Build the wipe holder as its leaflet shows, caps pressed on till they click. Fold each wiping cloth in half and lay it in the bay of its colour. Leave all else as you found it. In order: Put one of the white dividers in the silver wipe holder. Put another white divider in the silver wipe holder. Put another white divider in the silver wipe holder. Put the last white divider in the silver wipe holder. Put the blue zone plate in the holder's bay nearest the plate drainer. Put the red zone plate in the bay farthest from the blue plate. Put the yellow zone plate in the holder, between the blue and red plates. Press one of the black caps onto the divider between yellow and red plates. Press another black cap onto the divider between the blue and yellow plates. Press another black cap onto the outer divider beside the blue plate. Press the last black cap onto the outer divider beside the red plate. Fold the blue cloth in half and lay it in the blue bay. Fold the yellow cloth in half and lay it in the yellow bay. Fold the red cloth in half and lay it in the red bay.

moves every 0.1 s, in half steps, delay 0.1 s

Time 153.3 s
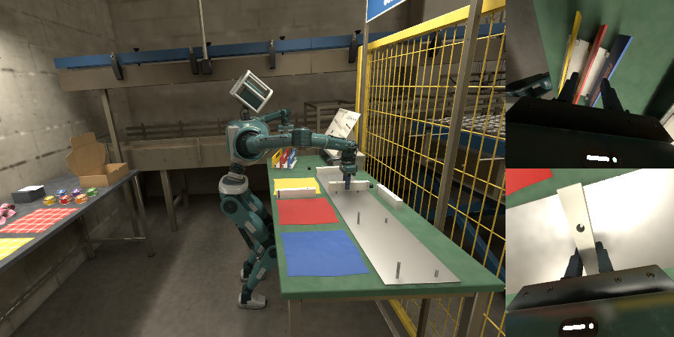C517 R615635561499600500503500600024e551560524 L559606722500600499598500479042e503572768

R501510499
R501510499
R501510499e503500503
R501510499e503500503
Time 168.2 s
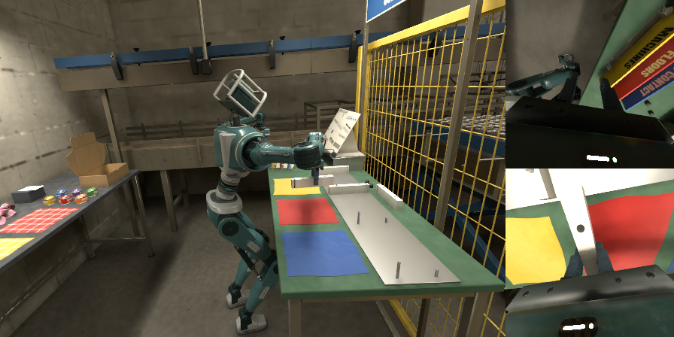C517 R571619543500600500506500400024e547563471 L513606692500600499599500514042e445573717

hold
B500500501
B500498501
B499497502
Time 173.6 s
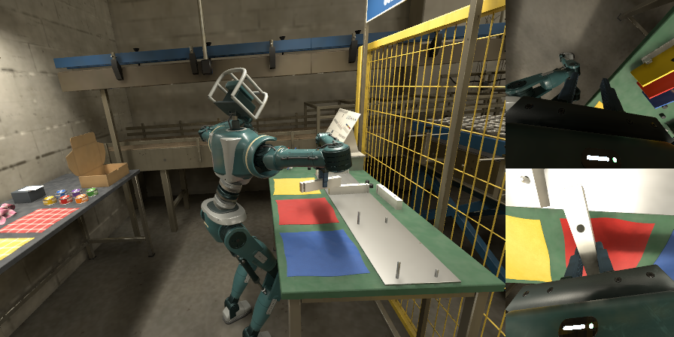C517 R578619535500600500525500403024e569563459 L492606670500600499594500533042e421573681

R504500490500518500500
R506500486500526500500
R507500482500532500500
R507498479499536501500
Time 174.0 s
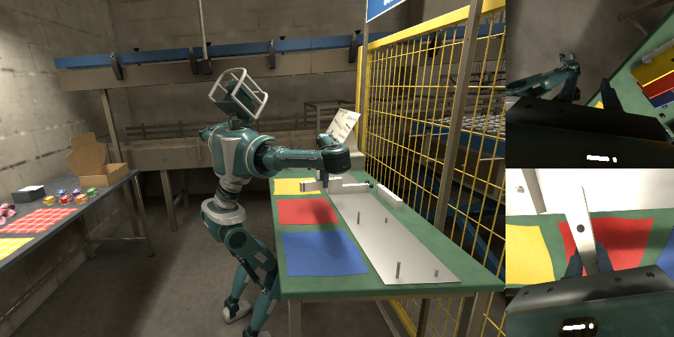C517 R579619533500600500513500401024e567565458 L492606670500600499594500533042e421573681

R507498479499536501500
R509500480500536500500
R509500480500536500500
R509500480500538500500
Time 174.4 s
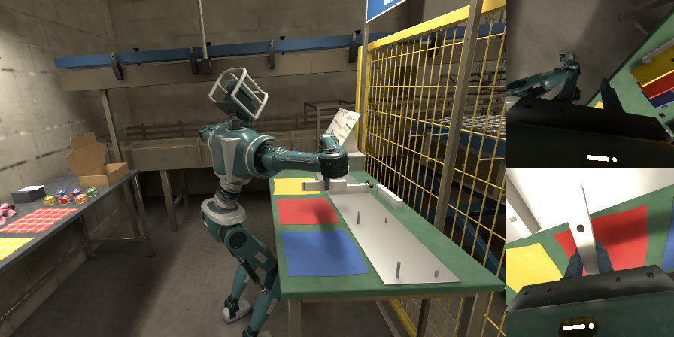C517 R581619528500600500485500401024e564567454 L492606670500600499594500533042e421573681

R509498480499536499500
R507498479497536500500
R507500479499536501500
R509500480500536500500
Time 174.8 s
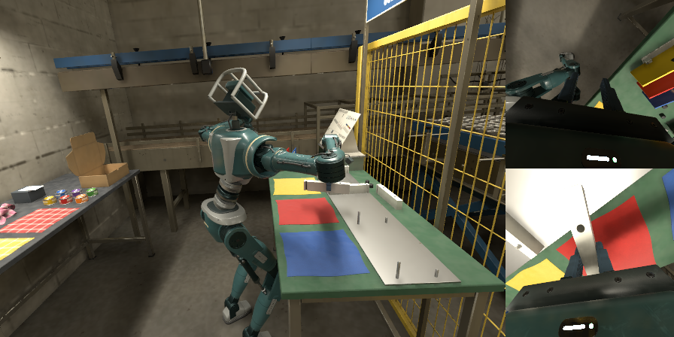C517 R583619524500600500457500410024e561569451 L492606670500600499594500533042e421573681

R509500480500536500500
R507500479500536500500
R507500479500536500500
R509498480500536500500
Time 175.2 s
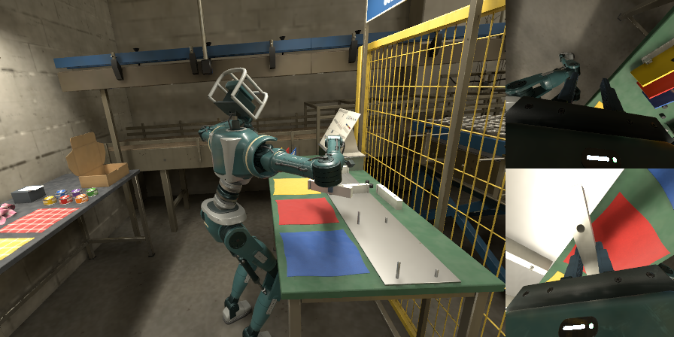C517 R585619519500600500434500425024e557572448 L492606670500600499594500533042e421573681

R509498480499536501500
R510500479499536501500
R510500479500536500500
R507500479500536500500
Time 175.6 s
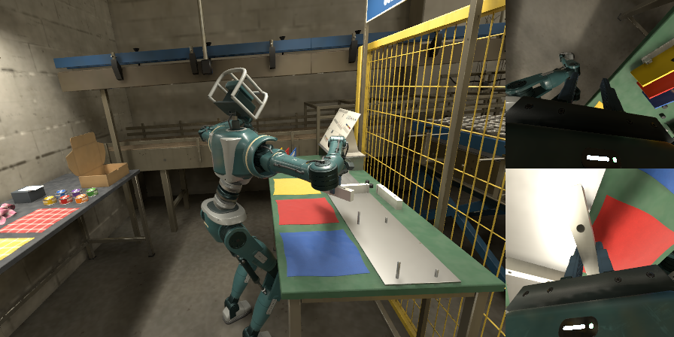C517 R587619514500600500415499447024e554574446 L492606670500600499594500533042e421573681

R507498479500536500500
R509498480500536500500
R509500480500536500500
R509500480500536500500
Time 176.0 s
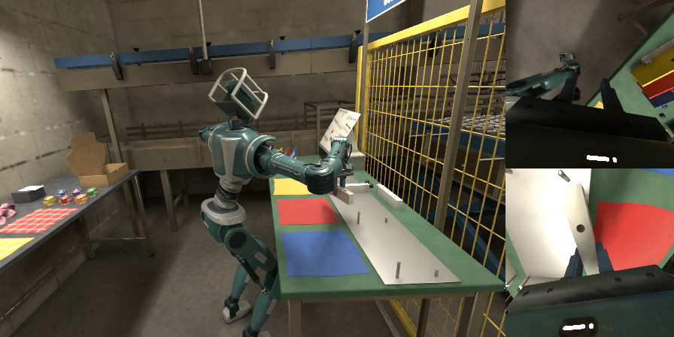C517 R589619509500600500404500473024e551575444 L492606670500600499594500533042e421573681

R509500480500536500500e490514496 Le499500499
R509498480499536501500
R510498479500536500500
R507500479500536500500
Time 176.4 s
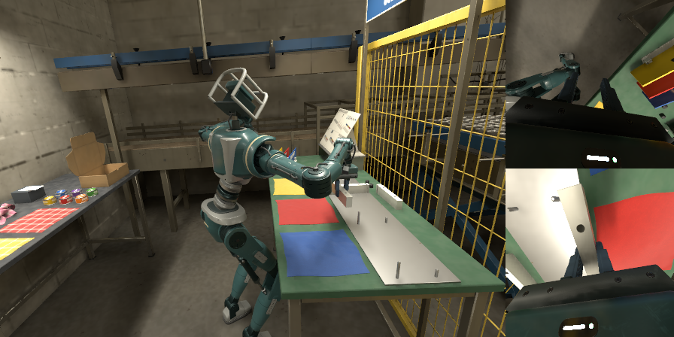C517 R591619505500600500400500501024e548578443 L492606670500600499594500533042e420573681

R509500480500536500500
R510500479499536501500
R510500479499536501500
R509498480499536499500
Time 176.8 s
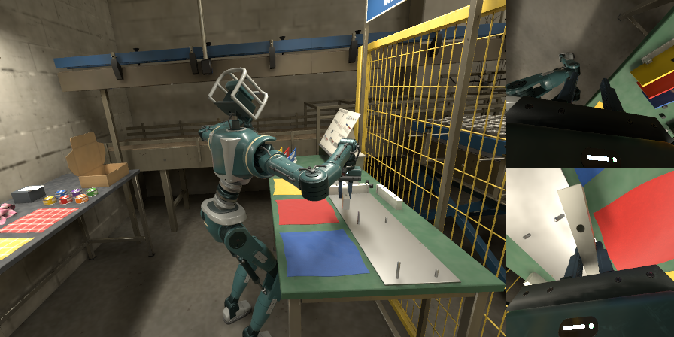C517 R592619500499600500404499529024e546579442 L492606670500600499594500533042e421572681

R509498480499536499500
R510498479500536500500
R510500479500536500500e492512497
R509500480500536500500
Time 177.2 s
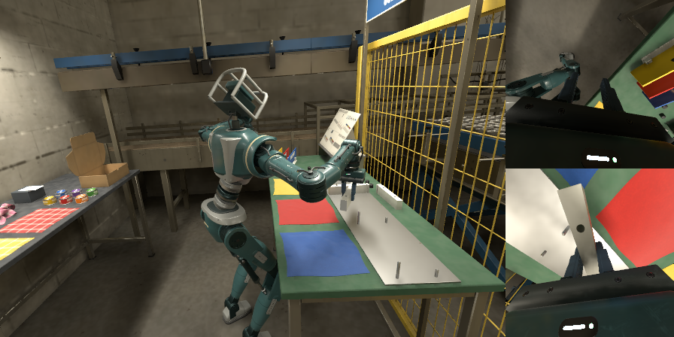C517 R595619495500600500416500555024e543580441 L492606670500600499594500533042e421572681

R509498480500536500500
R510498479500536500500
R510500479500536500500
R509500480500536500500
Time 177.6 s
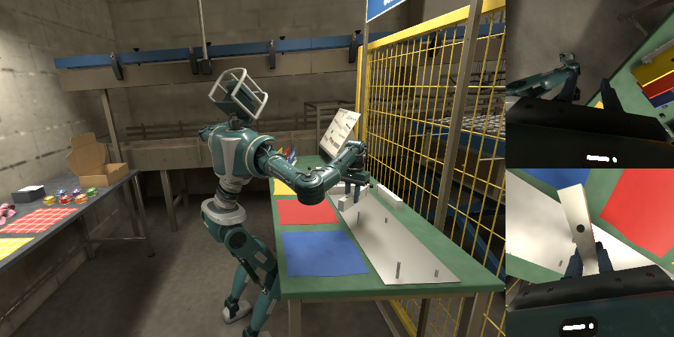C517 R597619490500600500435500576024e542582440 L492606670500600499594500533042e421573681

R509498480500536500500
R509498480500536500500
R510500479500538500500
R510500479500536500500e499508501
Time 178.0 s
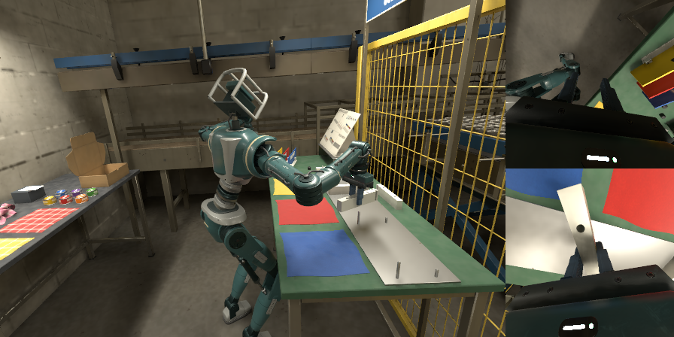C517 R599619486500600500459500591024e540582440 L492606670500600499594500533042e421573681

R510498479499536501500
R509498480499536499500
R510500482499534499500
R507500484500528500500
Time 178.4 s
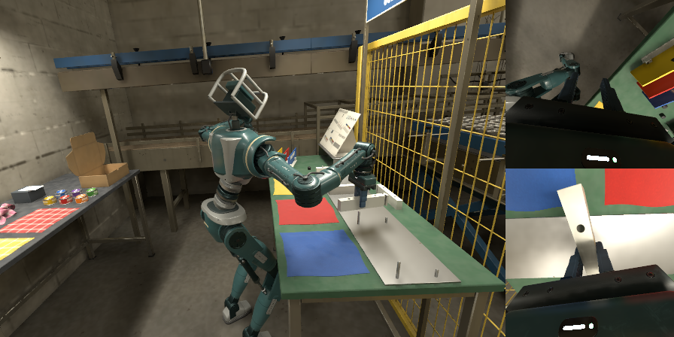C517 R601620481500600500487500599024e539583440 L492606670500600499594500533042e421573681

R506498489500520500500
R503498494500510500500
hold
R500498500500500500500
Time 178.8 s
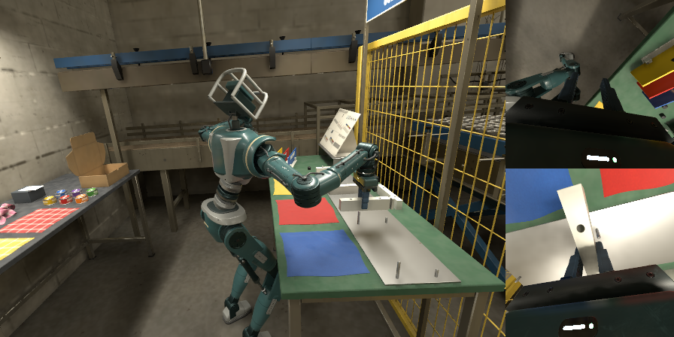C517 R602620478500600500503500600024e539583440 L492606670500600499594500533042e421573681

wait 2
R514502509
R530504516
R535504518
R535506518
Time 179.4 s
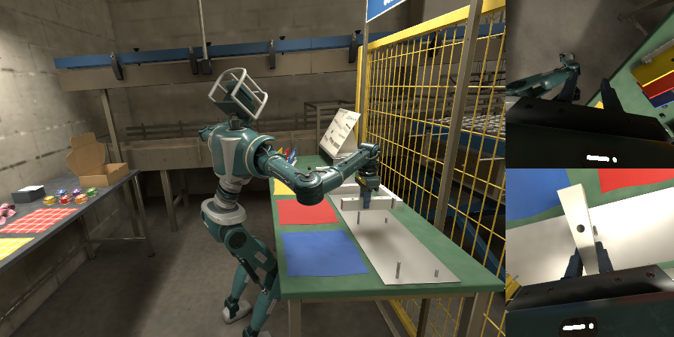C517 R605620480500600500503500600024e542581441 L492606670500600499594500533042e421573681

R533512516
R527516510
R516510504
R506502500
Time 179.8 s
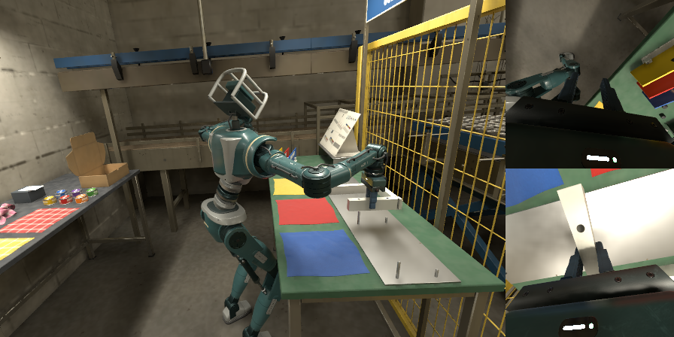C517 R612623483500600500502500600024e548577443 L492606670500600499594500533042e421573681

hold
hold
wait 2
R500502500
R500504500
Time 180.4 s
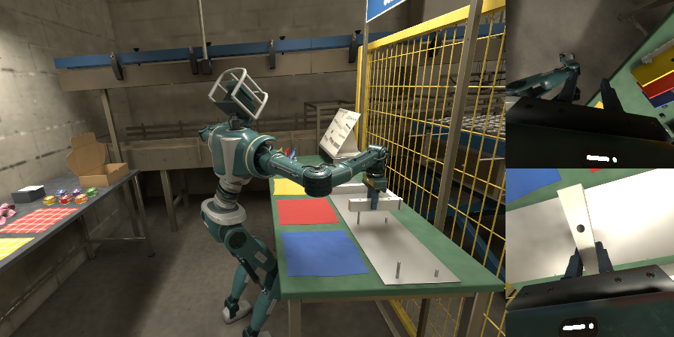C517 R613623483500600500502500600024e549577443 L492606670500600499594500533042e421573681

R499508501500502500500
R499510501
R500510500
R500508500
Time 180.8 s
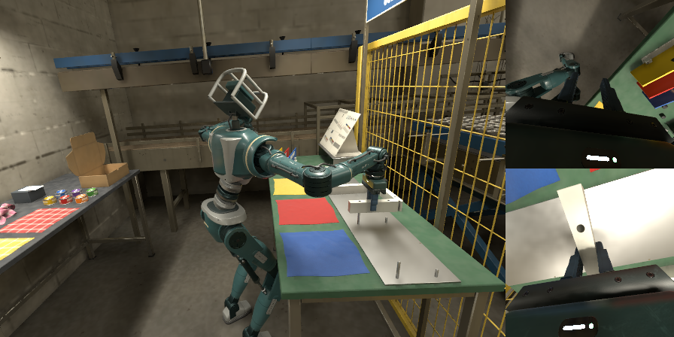C517 R613625484500600500503500600024e549577443 L492606670500600499594500533042e421573681

R500508500
R500510500
R500510500
R500510500
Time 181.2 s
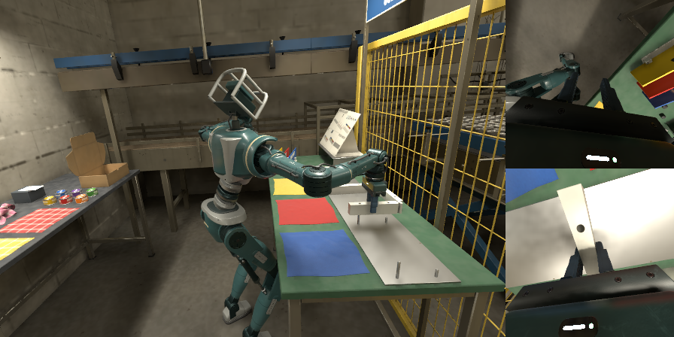C517 R613628484500600500503500600024e549577443 L492606670500600499594500533042e421573681

R500508500
R500508500
R500508500
R500510500
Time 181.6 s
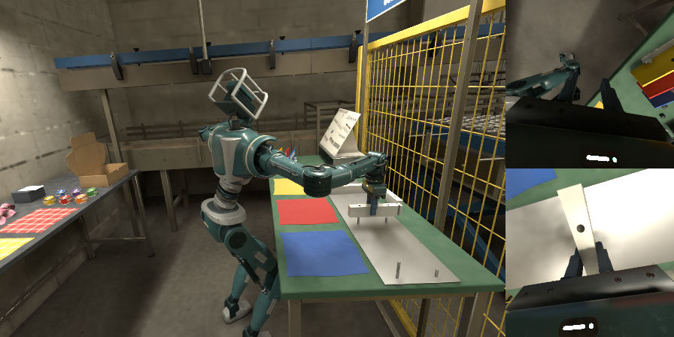C517 R613630484500600500503500600024e548577443 L492606670500600499594500533042e421573681

R500510500
R500510500
R499508501
R500508500
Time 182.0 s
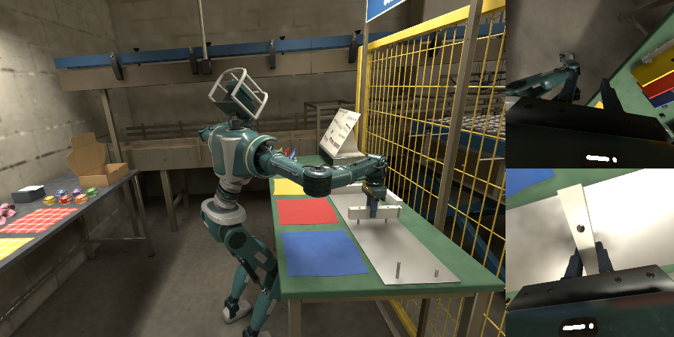C517 R613633483500600500503500600024e548577443 L492606670500600499594500533042e421573681

R500510500
R500510500
R500508500
R500508500
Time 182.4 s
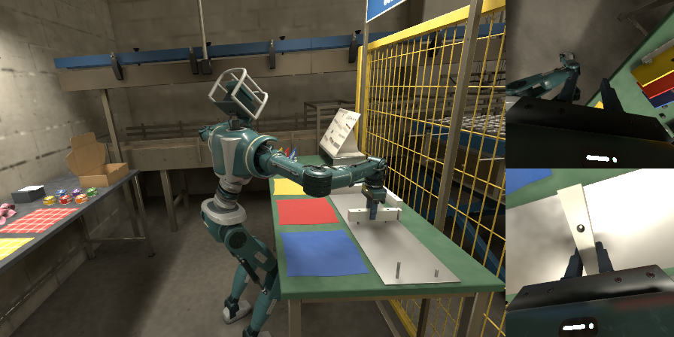C517 R613635483500600500503500600024e548577443 L492606670500600499594500533042e421573681

R500510500
R500510500
R500508500
R500508500
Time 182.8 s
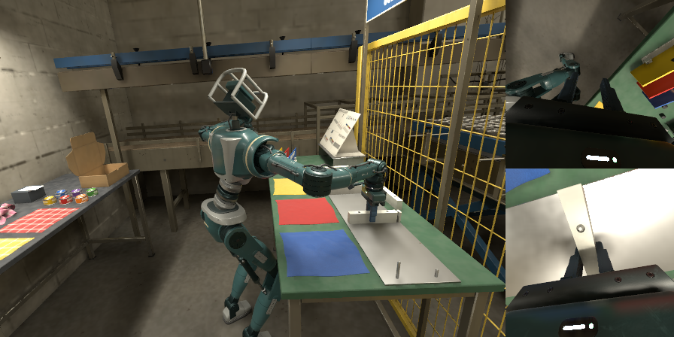C517 R613637483500600500503500600024e549577443 L492606670500600499594500533042e421573681

R500510500
R500510500
R499510501
R500500500500500500500
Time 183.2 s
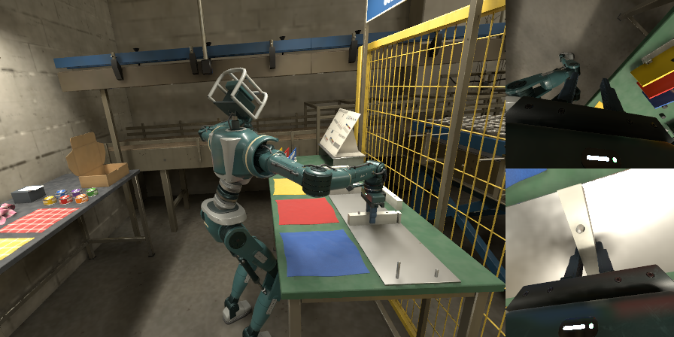C517 R613639483502600500503500600024e548577443 L492606670500600499595500533042e421573681

R500500500501500501500
hold
hold
R500500500
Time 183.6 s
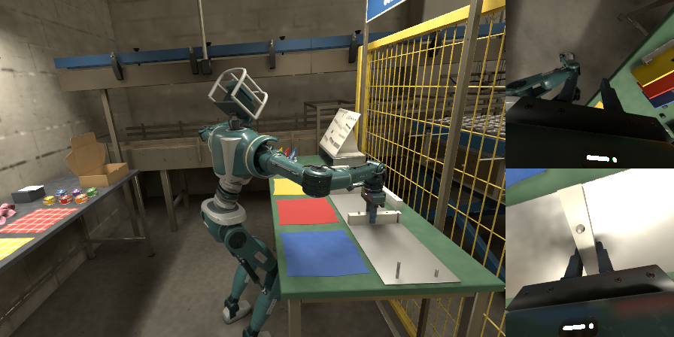C517 R613639483502600500503500600024e548577443 L492606670500600499594500533042e421573681

hold
R500500500500500503520
hold
hold
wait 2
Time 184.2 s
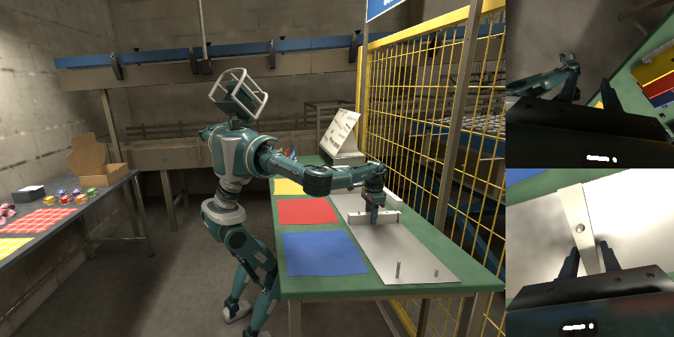C517 R613639484501600500503500600043e549577443 L492606670500600499594500533042e421573681

hold
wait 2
R500480500
R500458500500498500500
R504436504500494500500
